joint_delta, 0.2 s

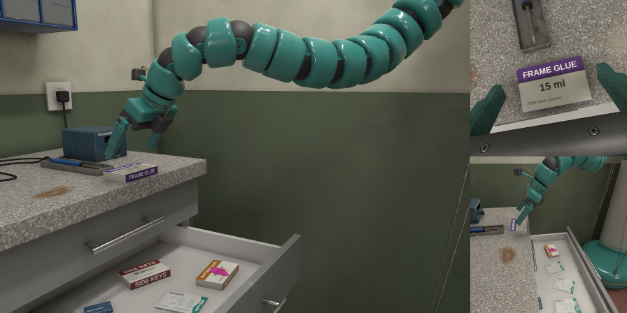R joints 36 15 -27 13 120 26 39, 797 -322 306, 41 -42 -81, -72 -69 0, 110. Torso joints 669. Camera 813 537 449, -27 -94 -19, -96 28 0

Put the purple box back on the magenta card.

R503501507493512493515500
